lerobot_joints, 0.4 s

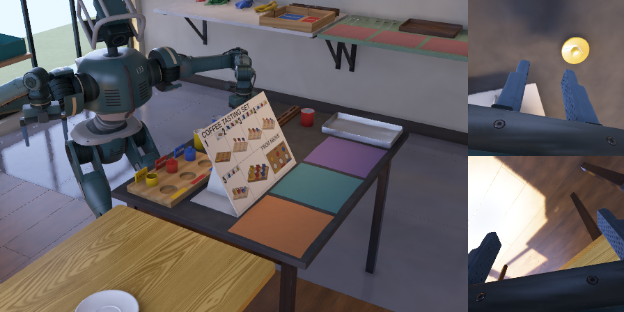R joints 132 88 -99 125 -68 116 -123, 284 -374 213, -1 -1 -100, 25 97 -1, 110. L joints 82 81 -74 117 93 -99 33, 367 371 99, -1 0 -100, 6 100 0, 38. Torso joints 241. Base. Camera 1945 -839 1007, -71 52 -47, 59 80 0
{"right_j1.pos": 131.9, "right_j2.pos": 88.0, "right_j3.pos": -98.8, "right_j4.pos": 125.2, "right_j5.pos": -68.3, "right_j6.pos": 116.2, "right_j7.pos": -123.2, "right_grip.pos": 100, "left_j1.pos": 82.0, "left_j2.pos": 80.7, "left_j3.pos": -73.5, "left_j4.pos": 117.2, "left_j5.pos": 93.1, "left_j6.pos": -98.7, "left_j7.pos": 33.2, "left_grip.pos": 34, "t1.pos": 241.5, "forward.pos": 0.0, "left.pos": 0.0, "turn_left.pos": 0.0}

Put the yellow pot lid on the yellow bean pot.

{"right_j1.pos": 131.9, "right_j2.pos": 88.0, "right_j3.pos": -98.8, "right_j4.pos": 125.2, "right_j5.pos": -68.3, "right_j6.pos": 116.2, "right_j7.pos": -123.2, "right_grip.pos": 100, "left_j1.pos": 75.4, "left_j2.pos": 86.3, "left_j3.pos": -76.7, "left_j4.pos": 113.3, "left_j5.pos": 88.9, "left_j6.pos": -89.7, "left_j7.pos": 23.5, "left_grip.pos": 34, "t1.pos": 241.5, "forward.pos": 0.1, "left.pos": -0.1, "turn_left.pos": 0.0}
